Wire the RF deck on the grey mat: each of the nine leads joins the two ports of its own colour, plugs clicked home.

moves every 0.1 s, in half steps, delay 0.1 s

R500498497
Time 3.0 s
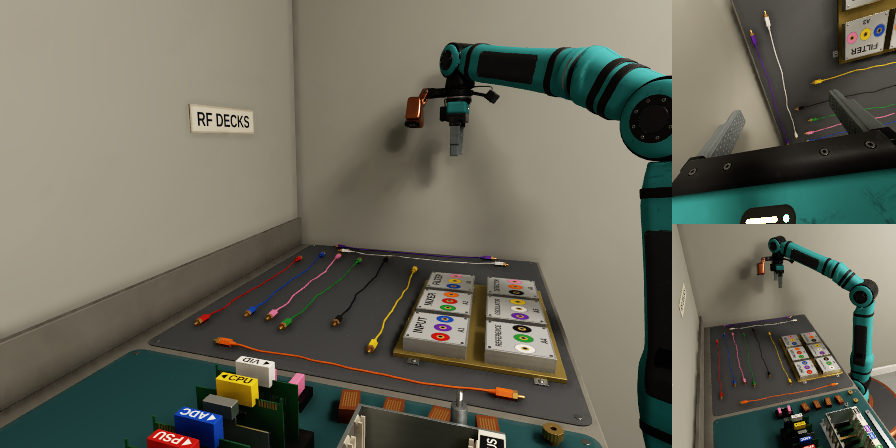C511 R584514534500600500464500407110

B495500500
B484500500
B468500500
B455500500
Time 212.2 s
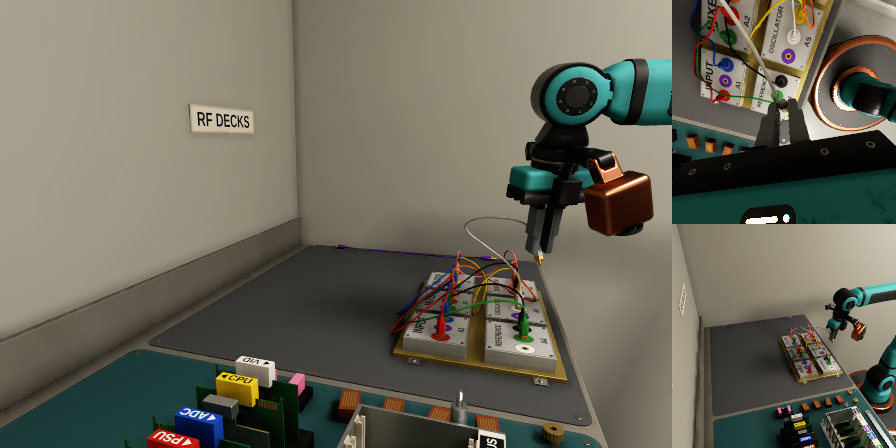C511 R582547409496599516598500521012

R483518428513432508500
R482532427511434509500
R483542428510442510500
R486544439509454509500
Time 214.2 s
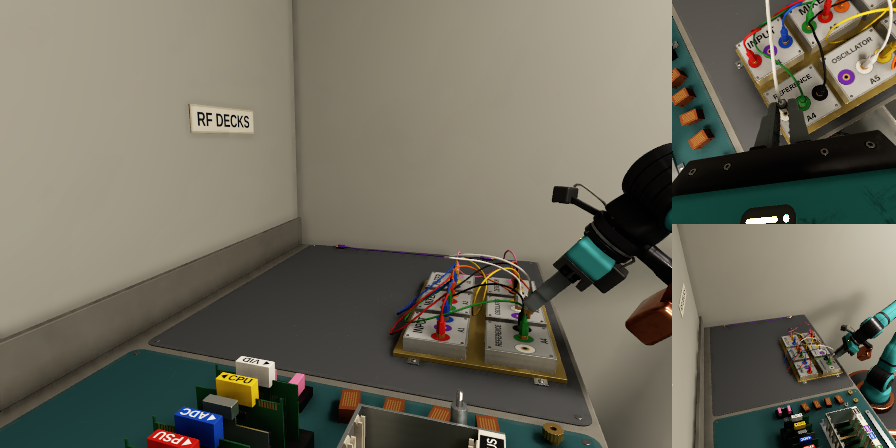C511 R575566398451577541564499577012

R502534499
R502522499
R502512499
R500508500
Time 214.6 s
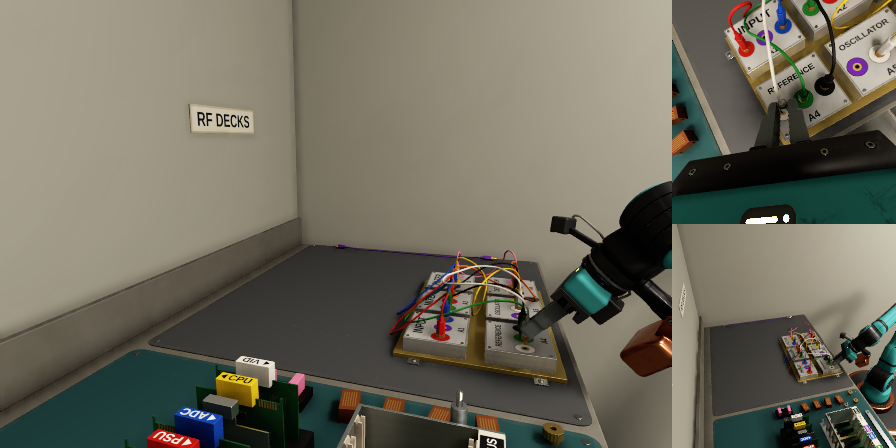C511 R575575398451576542564499577012

hold
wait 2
R502500499
R502496499
R499496496
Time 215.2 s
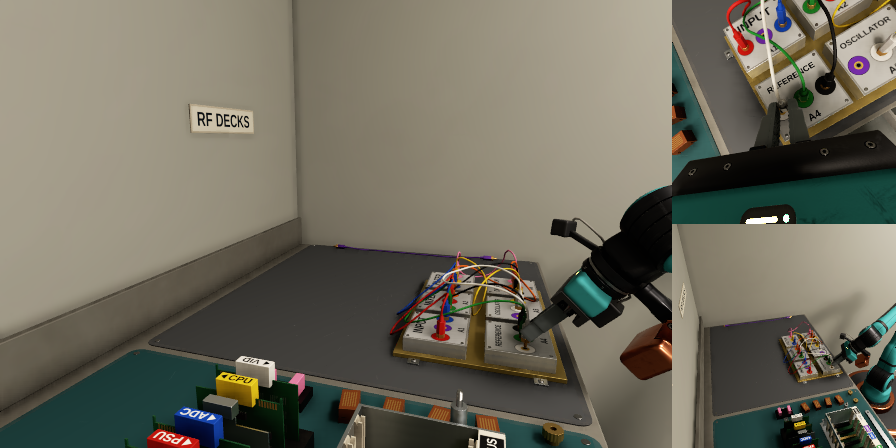C511 R575575398451576542564499577012

R497496490
hold
hold
hold
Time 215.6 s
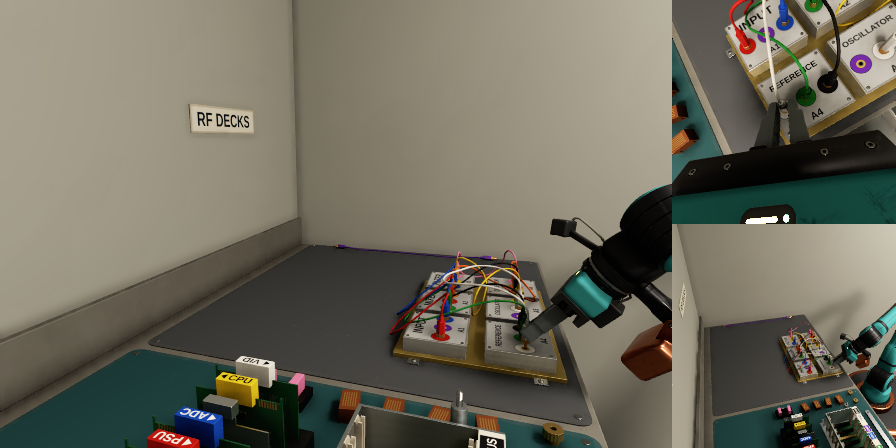C511 R574575397451577542564499577012

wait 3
R500502500
R500506500
R500510500
R500510500
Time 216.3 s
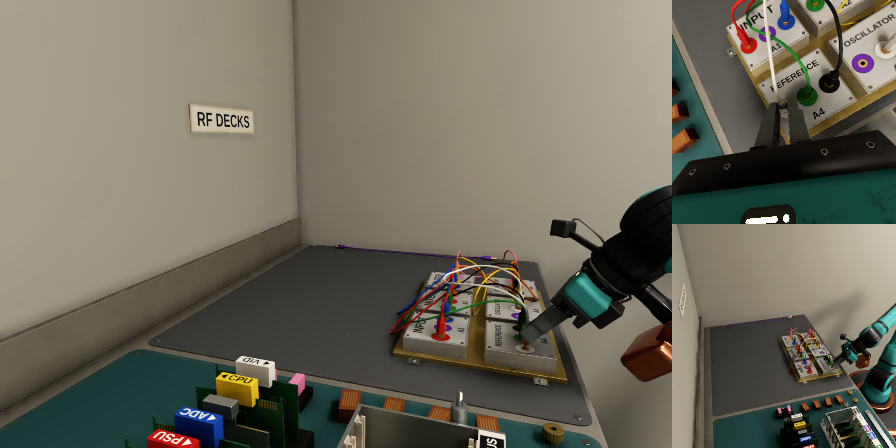C511 R574575397451576542564499577012

hold
R500508500
hold
hold
R500512503
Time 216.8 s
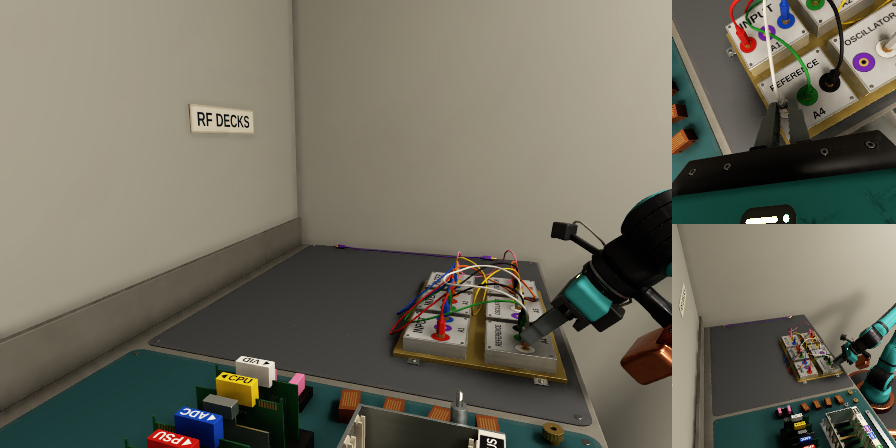C511 R574576397451576542564499577012

R498518504
R498524504
R498526504
R498524504
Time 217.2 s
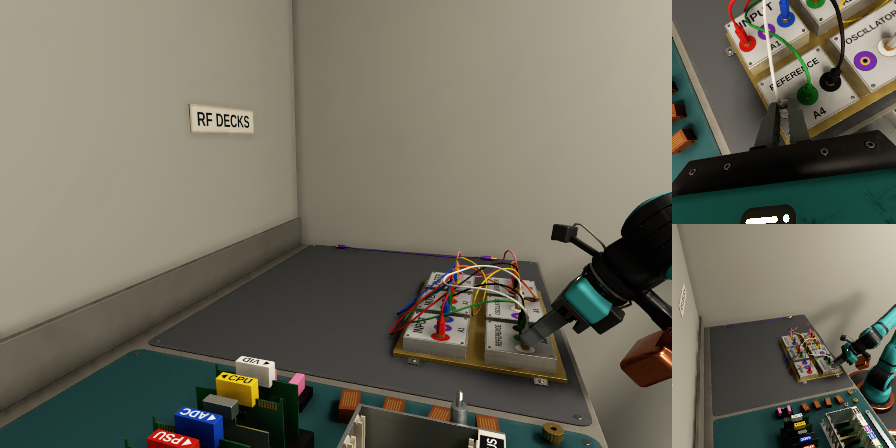C511 R574577397450576542564499577012

R498518504
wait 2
R500508500
R502498499
hold
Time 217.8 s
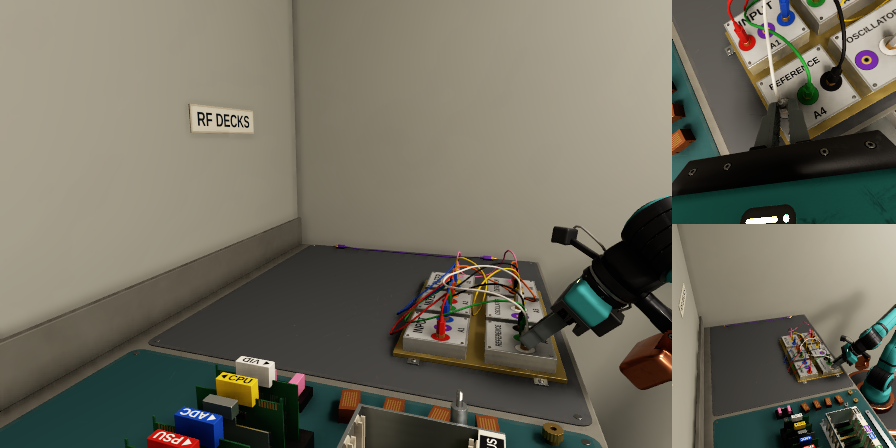C511 R574577397450576542564499577012

R503496500
hold
hold
R503496500500500500510
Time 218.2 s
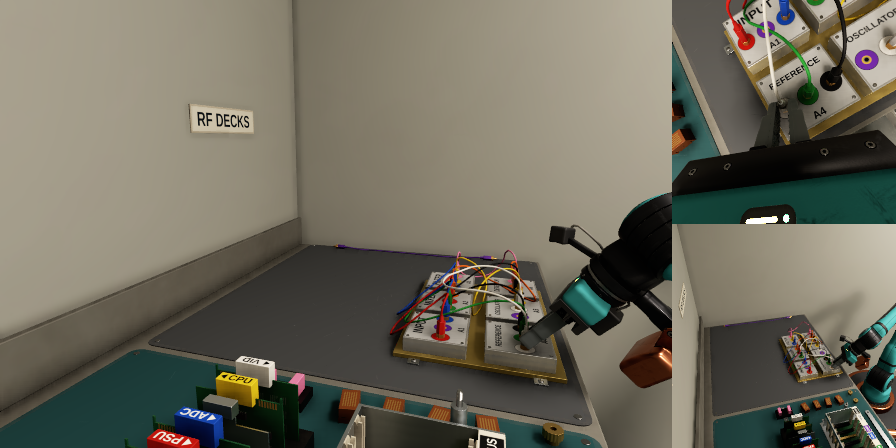C511 R574577397451577542564499577012

R503496500500500500509
hold
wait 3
R515478487
R532458472499500498500
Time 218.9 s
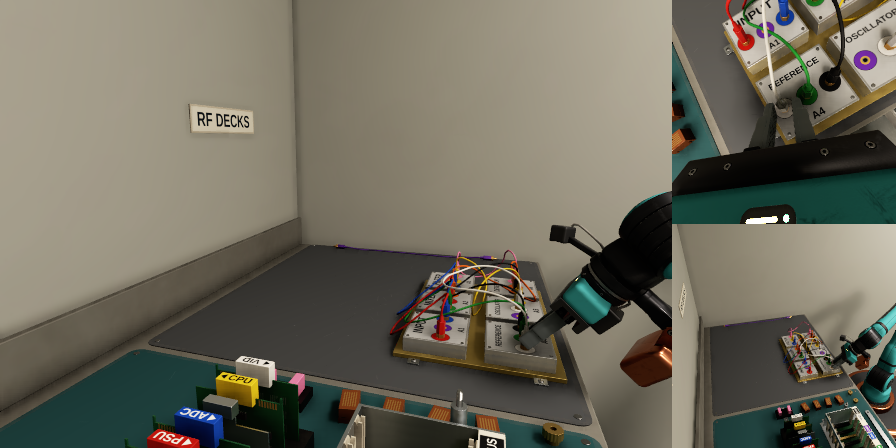C511 R574577397451577542564499577021

R553448457495500494500
R563448450489500485500
R552426460479500474500
R535400477469504463511
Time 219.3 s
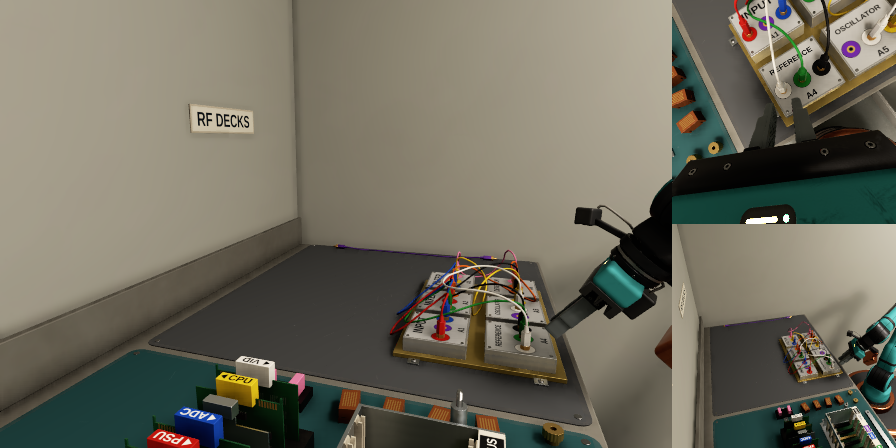C511 R582569390454580539564499577021

R519384513471522467500
R512390548481542477500
R510412576487558485500
R513438587489564488500
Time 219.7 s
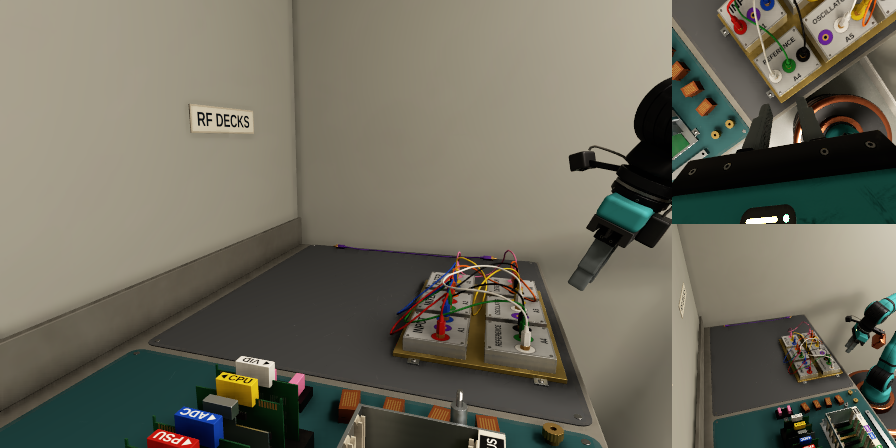C511 R587550391474592529573499569032

R512462585489568491500
R511478581489568491500
R511488573487568492500
R510494569485568493500
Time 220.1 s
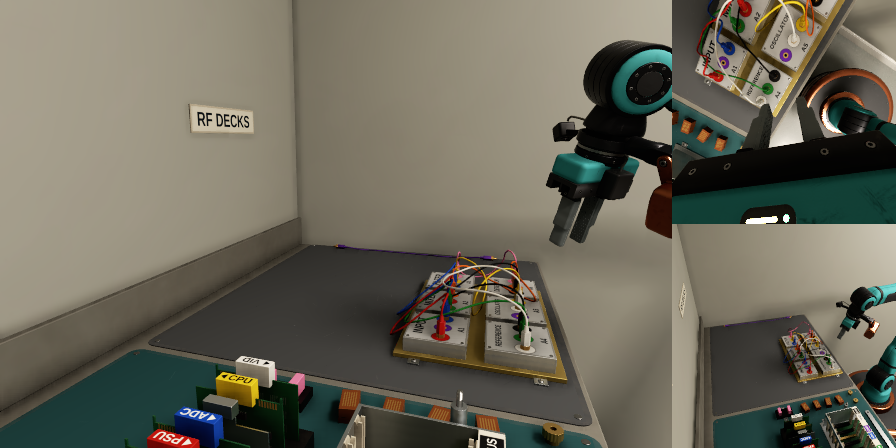C511 R590541406492596527594498534032

R509498565485568496500
R511500563486566498500
R510498562487566499500
R512498561486566501500
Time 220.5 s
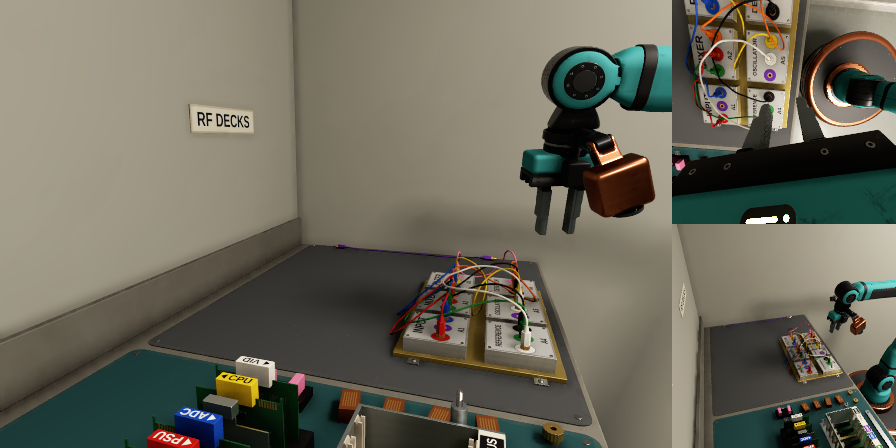C511 R592541420506599516599496486032

R510498562485566503500
R511498563485566503500
R510498562486566505500
R510498562487566507500
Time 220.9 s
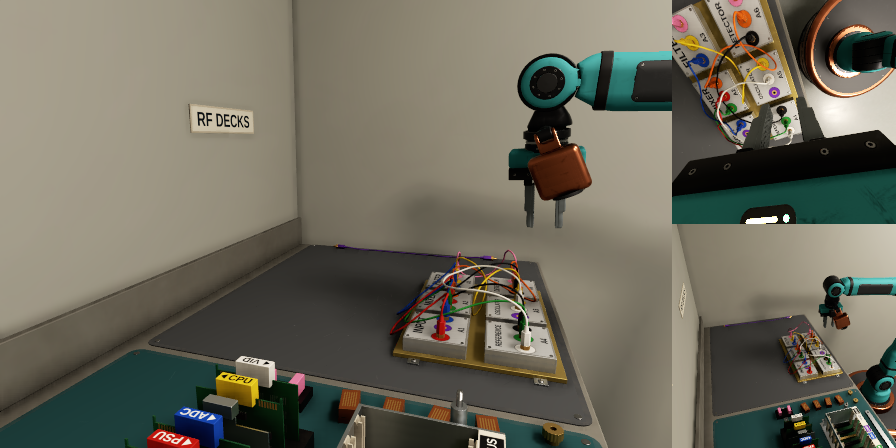C511 R593541430509600504587494450032

R510498562490564510500
R510498562490564510500
R510498562491566511500
R510498562492566513500
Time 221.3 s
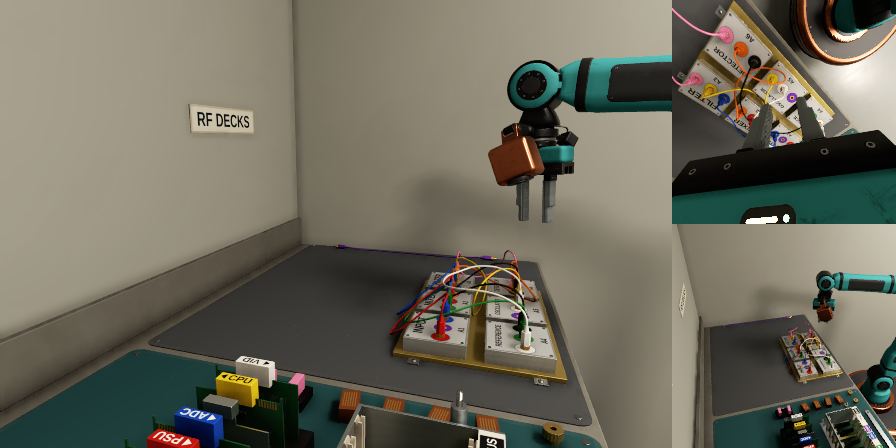C511 R595541442503600493558493419032

R510498562493566515500
R509498560493564515500
R509498560496564515500
R510498562499566516500
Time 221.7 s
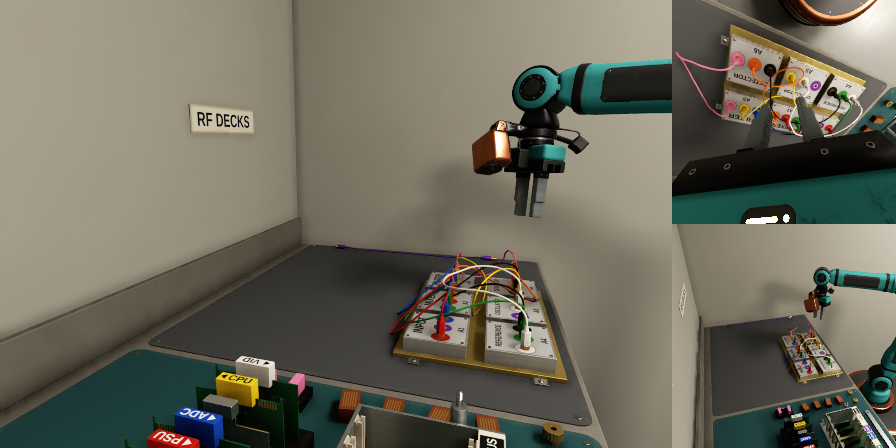C511 R596541454490599489520491402032

R510498562501566514500
R510498562502566516500
R508498563503564515500
R508498563504564516500
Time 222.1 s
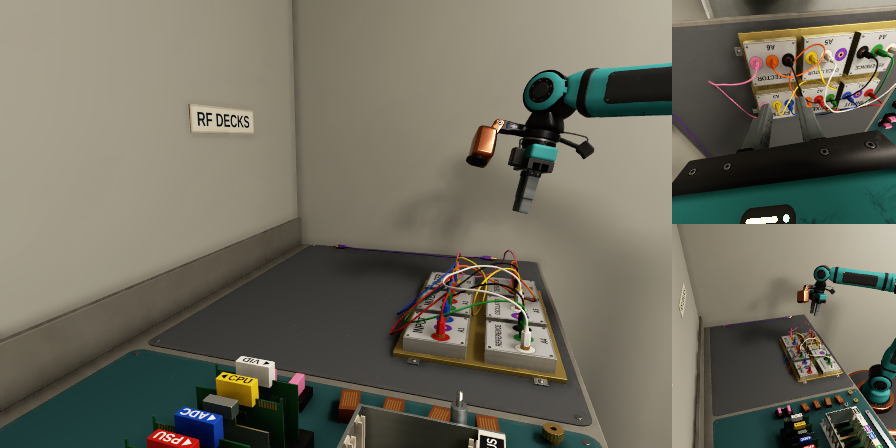C511 R598541466476597495478489403032

R508498563508566514500
R510498562509566513500
R510496562511566512500
R510498562512566513500
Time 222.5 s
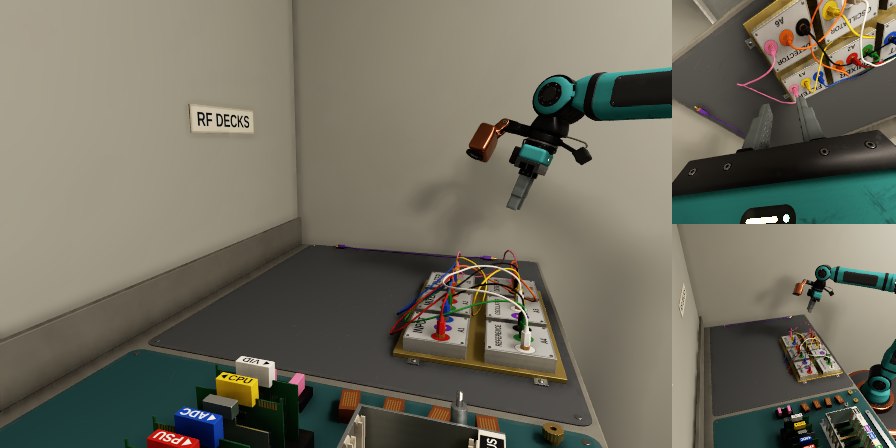C511 R599541478468594510440488421032

R508498563514566512500
R510498562514566509500
R508496563515566507500
R509498565516566506500
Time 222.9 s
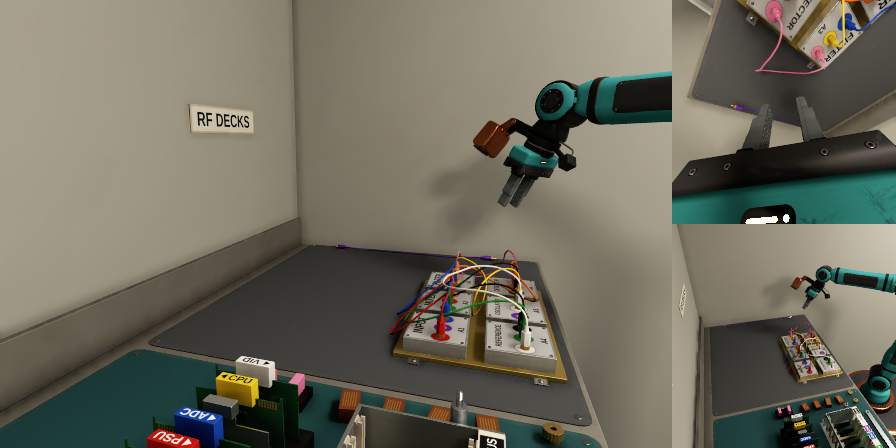C511 R601541490470591530413487452032

R508498563518564504500
R510496562518564502500
R510494562518566502500
R510496562517566500500
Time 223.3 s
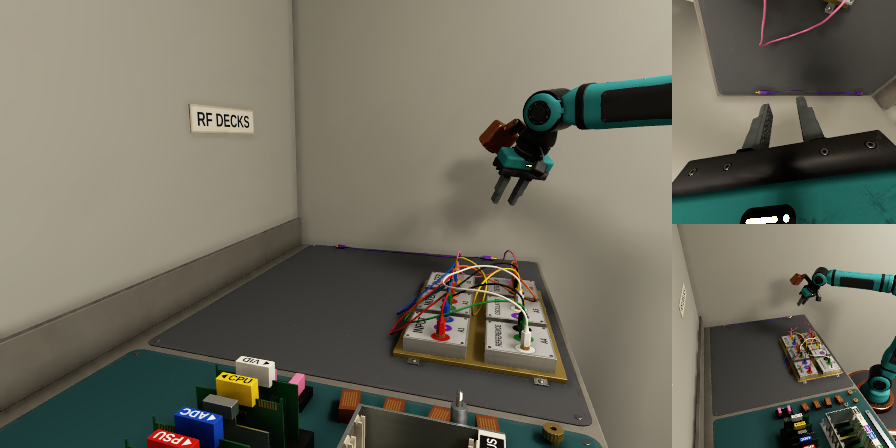C511 R603541502484586549401487491032

R509498565518566497500
R511498563517566493500
R508496563517566493500
R510496562516566491500
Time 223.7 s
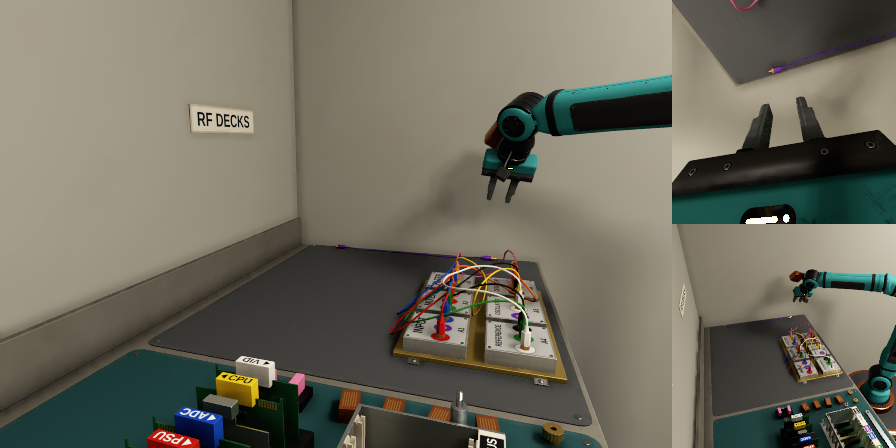C511 R605541514508580559406486532032

R510496562515566489500
R512502561513566488500
R510514559512566486500
R510530555509566486500
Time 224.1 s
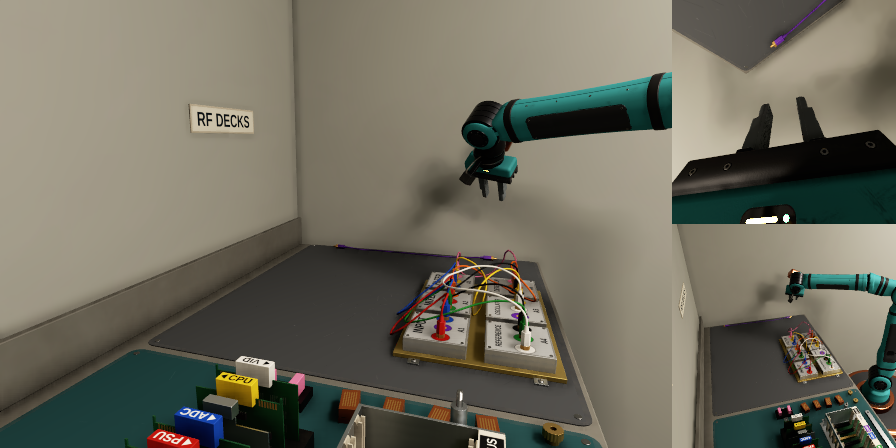C511 R607541526537574556427486567032

R509558550507568483500
R508584546506568484500
R508608541504566482500
R506616535503560483500
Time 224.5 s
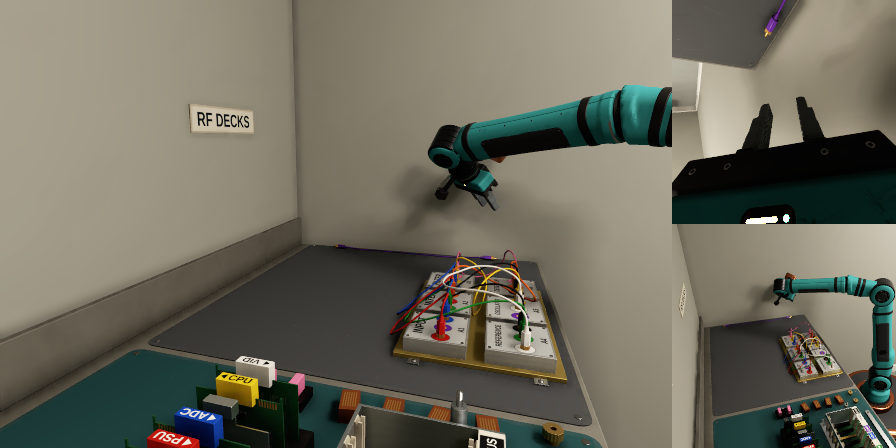C511 R609551537564567537461487591032

R504604526499548486500
R503578518500534490500
R503542508501518494500
hold
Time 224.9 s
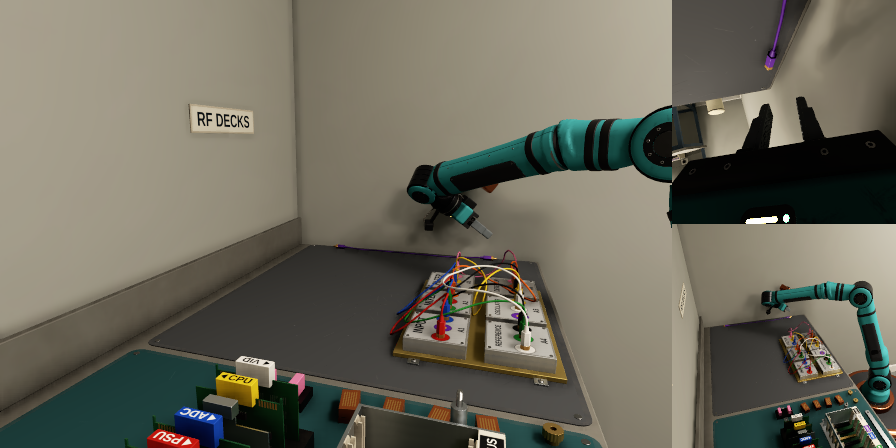C511 R610571543578560514491488599032

R500500497500502500500
hold
hold
R512546499499502498496
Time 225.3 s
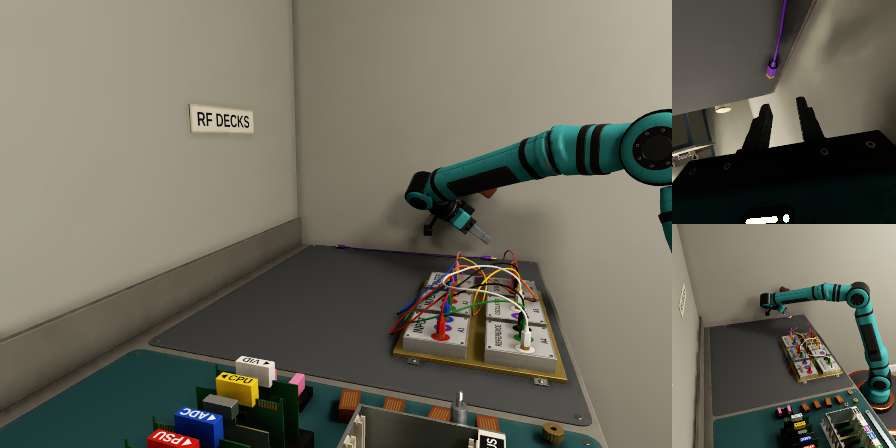C511 R610573543580559512495487599032

R523586498
R522584499498502497500
R512542499500502497472
R503510498
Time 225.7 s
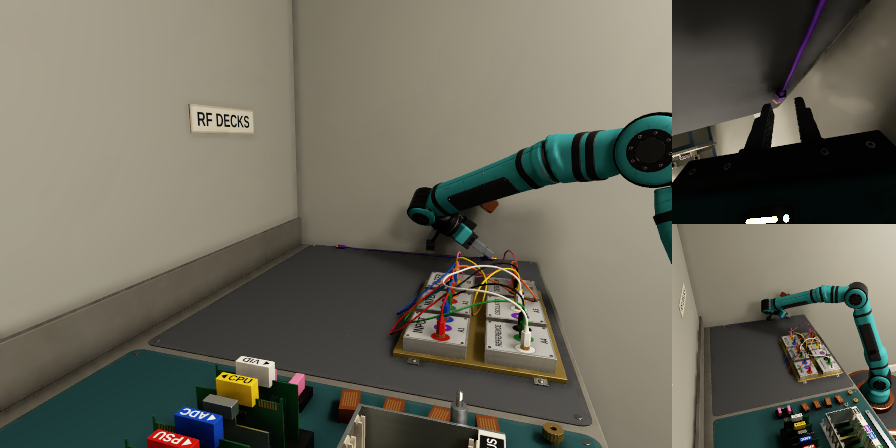C511 R613585543580559510496489599028

hold
hold
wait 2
R497474492498494504500
R494440485499488508500
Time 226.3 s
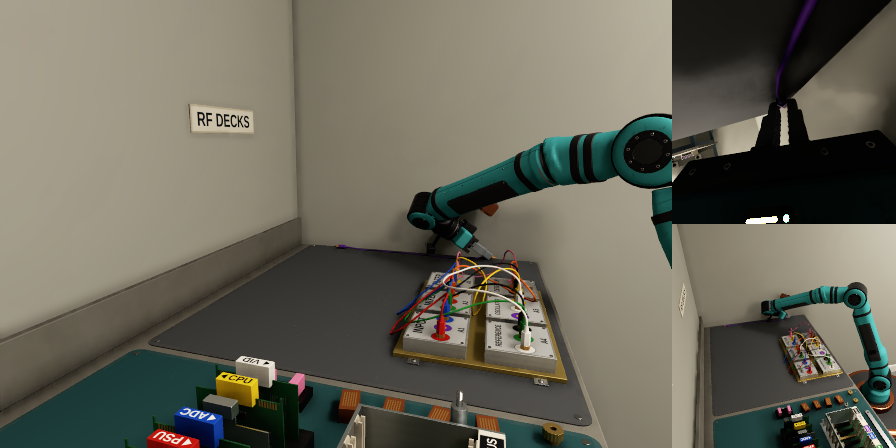C511 R613586543581557510496487599011

R486396471499478513500
R479376454499470516500
R468372439497460520500
R461382429496454522500
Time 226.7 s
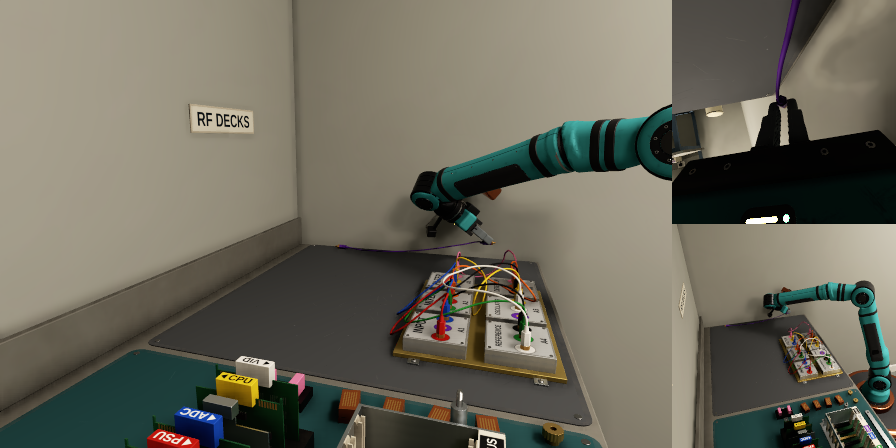C511 R610571539575563519485488598011

R456404418493448525500
R449432409490442527500
R446460404485438528500
R443480400483436527500
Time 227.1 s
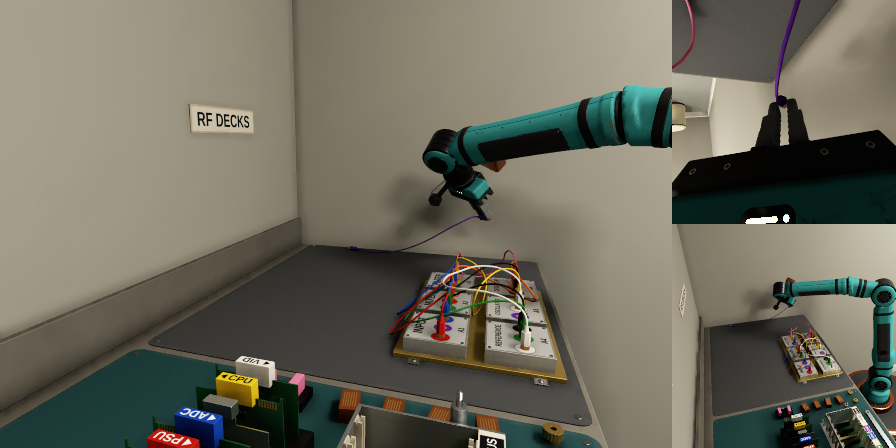C511 R602553525556574538456488589011

R443494400480436524500
R445498399476438522500
R445500399474438519500
R445500399473436517500
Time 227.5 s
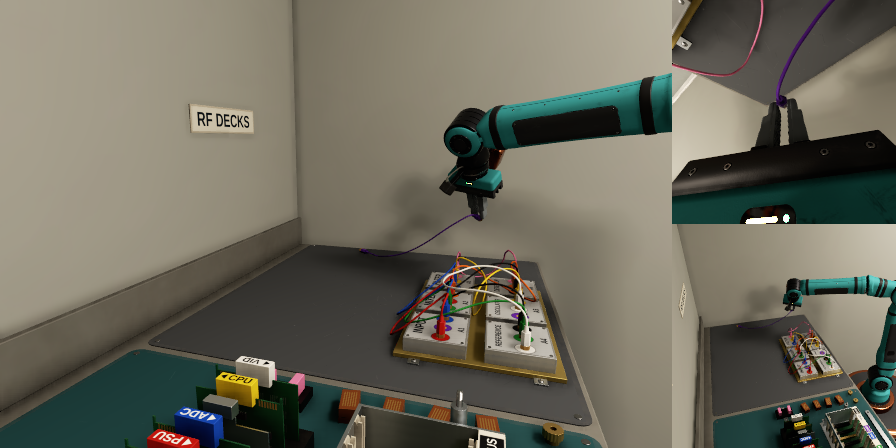C511 R591550507526586545425489566011

R445500399471436514500
R446498401470436509500
R446500401469436505500
R446500401468438503500
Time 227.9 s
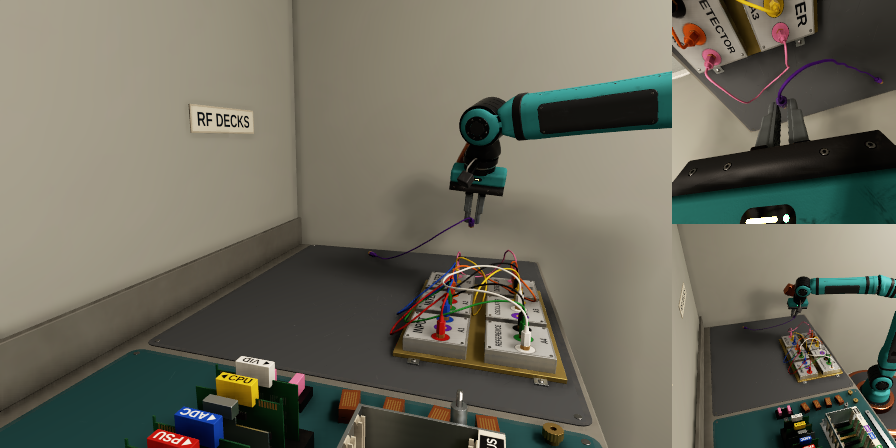C511 R579550486500595532404491527011

R446500401468438501500
R446498401469436498500
R446500401468436493500
R449498401470436489500
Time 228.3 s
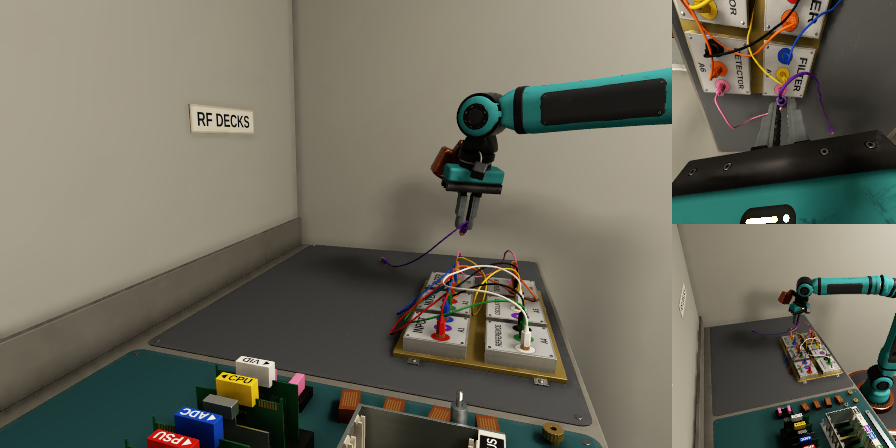C511 R570550470492599514400493493011

R449500401471436487500
R450500403474436484500
R447500402474438481500
R449500401478438479500
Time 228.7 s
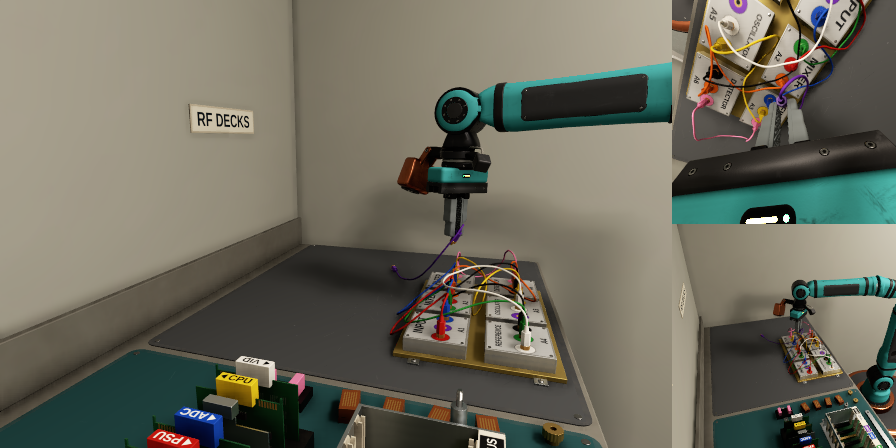C511 R560550452498600495411496454011

R445508396478438476500
R446516394481438477500
R448526404485450479500
R458530422491462484500
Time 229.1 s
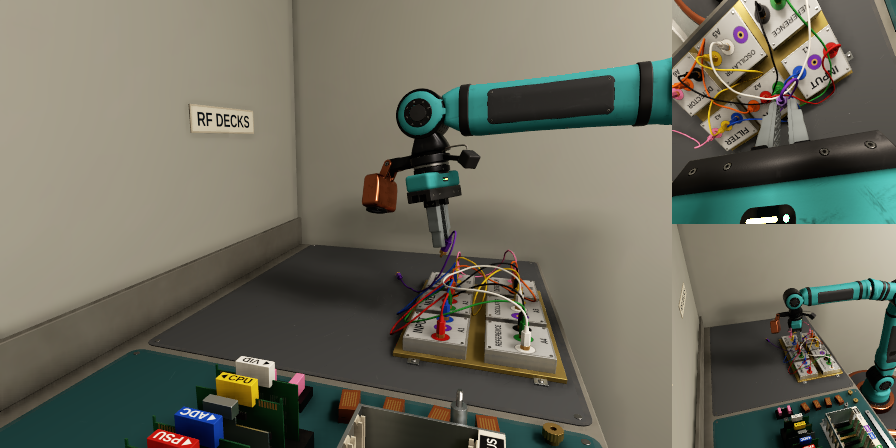C511 R550552434517597485436499423011

R475522451495480489500
hold
R499500496
hold
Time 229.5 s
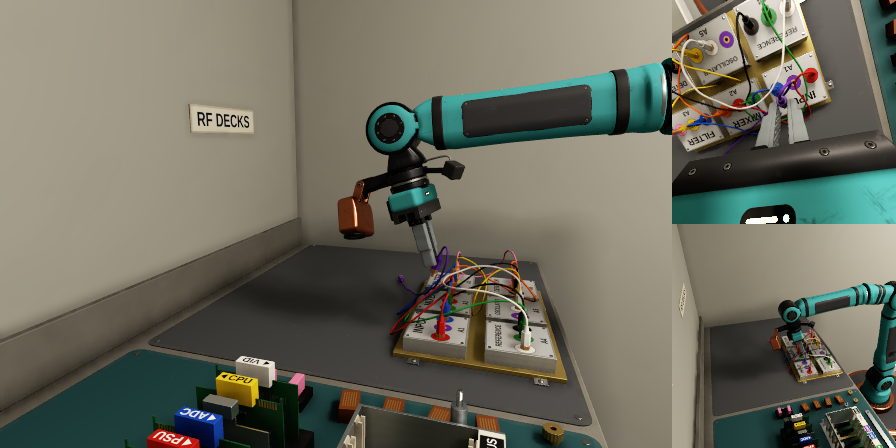C511 R544556423527595485450500413011

hold
R509504486491498487500
R519510472483498473500
R526522461478498462500
